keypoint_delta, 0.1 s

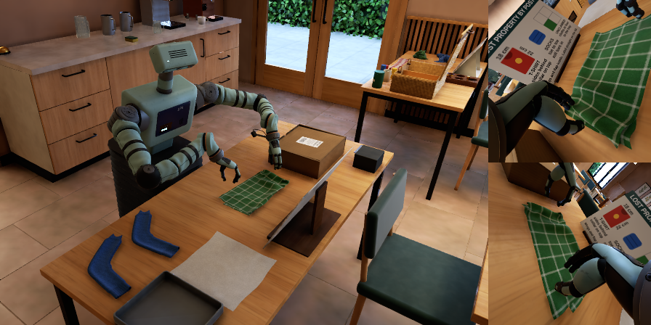R -41 899 1407, 0 100 0, 99 0 -12, 30, tips 13 18 105, 17 61 106, 3 61 105. L 158 903 1541, 0 100 0, -39 0 92, 31, tips 12 -17 104, 17 -61 105, 4 -61 105. Base. Camera 968, 1 50 87, 100 -2 0

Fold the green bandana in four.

R490505485496499506502499493t500500500i500499499m500500500 L488504510498499493506500508t500500500i500500500m500500500 B500500500
